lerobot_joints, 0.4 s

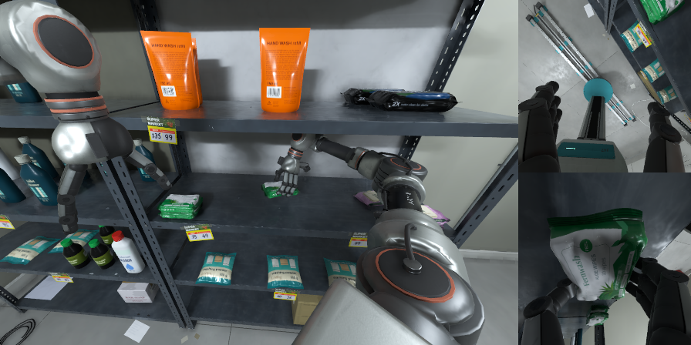R joints 76 82 -73 74 -70 89 19, 507 -559 85, 12 38 -92, -89 44 7, 67, tips 0 -45 145, 23 43 146, 0 39 147, -23 38 147. L joints 124 4 -97 69 -56 98 -25, 481 -57 308, 0 0 -100, 0 -100 0, 126, tips 0 76 145, 23 -74 147, 0 -74 147, -23 -74 147. Torso joints 730. Base. Head -44 29. Camera 116 -63 508, 63 -60 -49, -69 -72 0
{"right_j1.pos": 76.1, "right_j2.pos": 82.2, "right_j3.pos": -72.6, "right_j4.pos": 74.1, "right_j5.pos": -69.9, "right_j6.pos": 89.2, "right_j7.pos": 19.0, "right_grip.pos": 53, "right_thumb_x.pos": 0.0, "right_thumb_y.pos": -45.4, "right_thumb_z.pos": 144.8, "right_index_x.pos": 23.0, "right_index_y.pos": 43.4, "right_index_z.pos": 146.4, "right_middle_x.pos": 0.0, "right_middle_y.pos": 39.5, "right_middle_z.pos": 146.6, "right_ring_x.pos": -23.0, "right_ring_y.pos": 38.4, "right_ring_z.pos": 146.9, "left_j1.pos": 124.5, "left_j2.pos": 3.7, "left_j3.pos": -97.3, "left_j4.pos": 68.8, "left_j5.pos": -56.1, "left_j6.pos": 98.1, "left_j7.pos": -24.7, "left_grip.pos": 100, "left_thumb_x.pos": 0.0, "left_thumb_y.pos": 75.7, "left_thumb_z.pos": 144.9, "left_index_x.pos": 23.0, "left_index_y.pos": -74.0, "left_index_z.pos": 146.6, "left_middle_x.pos": 0.0, "left_middle_y.pos": -74.0, "left_middle_z.pos": 146.6, "left_ring_x.pos": -23.0, "left_ring_y.pos": -74.0, "left_ring_z.pos": 146.6, "t1.pos": 730.3, "forward.pos": 0.0, "left.pos": 0.0, "turn_left.pos": 0.0, "pan.pos": -43.6, "tilt.pos": 29.1}

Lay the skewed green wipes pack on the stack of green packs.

{"right_j1.pos": 80.1, "right_j2.pos": 75.7, "right_j3.pos": -74.6, "right_j4.pos": 76.7, "right_j5.pos": -71.8, "right_j6.pos": 86.2, "right_j7.pos": 31.2, "right_grip.pos": 42, "right_thumb_x.pos": 0.0, "right_thumb_y.pos": -41.4, "right_thumb_z.pos": 144.7, "right_index_x.pos": 23.0, "right_index_y.pos": 41.6, "right_index_z.pos": 146.3, "right_middle_x.pos": 0.0, "right_middle_y.pos": 36.6, "right_middle_z.pos": 146.8, "right_ring_x.pos": -23.0, "right_ring_y.pos": 37.2, "right_ring_z.pos": 146.8, "left_j1.pos": 124.5, "left_j2.pos": 3.8, "left_j3.pos": -97.3, "left_j4.pos": 68.8, "left_j5.pos": -56.1, "left_j6.pos": 98.1, "left_j7.pos": -24.6, "left_grip.pos": 100, "left_thumb_x.pos": 0.0, "left_thumb_y.pos": 75.7, "left_thumb_z.pos": 144.9, "left_index_x.pos": 23.0, "left_index_y.pos": -74.0, "left_index_z.pos": 146.6, "left_middle_x.pos": 0.0, "left_middle_y.pos": -74.0, "left_middle_z.pos": 146.6, "left_ring_x.pos": -23.0, "left_ring_y.pos": -74.0, "left_ring_z.pos": 146.6, "t1.pos": 730.2, "forward.pos": 0.2, "left.pos": 0.1, "turn_left.pos": 0.0, "pan.pos": -43.5, "tilt.pos": 29.1}
